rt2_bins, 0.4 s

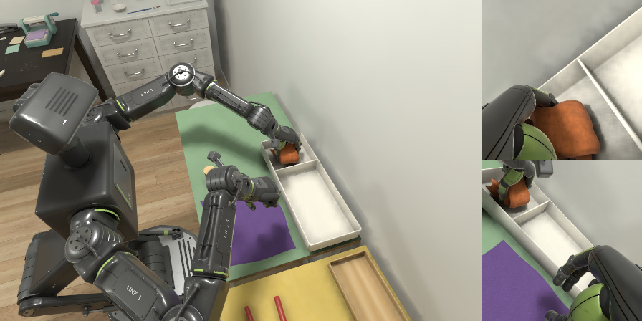R 465 -181 918, 0 0 -100, 98 22 0, 32, tips 15 23 124, 23 70 125, 6 71 125, -10 40 66, -21 39 60. L 651 53 811, 0 0 -100, -100 0 0, 44, tips 15 -17 125, 24 -76 126, 7 -76 126, -10 -40 65, -22 -39 59. Base. Camera 315 -593 1619, 15 63 -76, 96 -29 -5

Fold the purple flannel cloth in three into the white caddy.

0 128 124 124 128 128 128 169 128 128 128 128 128 128 128 128 128 128 128 128 128 128 128 128 128 148 128 128 128 81 128 130 128 128 126 128 128 125 127 128 128 128 128 128 128 128 128 128
